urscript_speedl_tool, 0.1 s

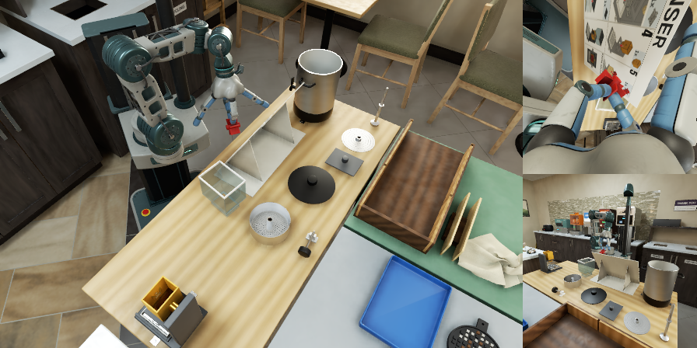R -93 808 888, 8 98 -19, 33 -20 -92, 0, tips 0 -9 157, 127 0 136, 0 9 157, -122 0 139. Base. Camera 1862, 1 78 62, 100 -1 0

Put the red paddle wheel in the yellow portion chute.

speedl(in_tool([-0.136, 0.194, 0.025, 0.05, -0.07, 0.39]), a=5)
rq_move(255)
set_thumb([0.000, 0.000, 0.000])
set_index([0.000, 0.000, 0.000])
set_middle([0.000, 0.000, 0.000])
set_ring([0.000, 0.000, 0.000])
set_base([0.000, 0.000, 0.00])
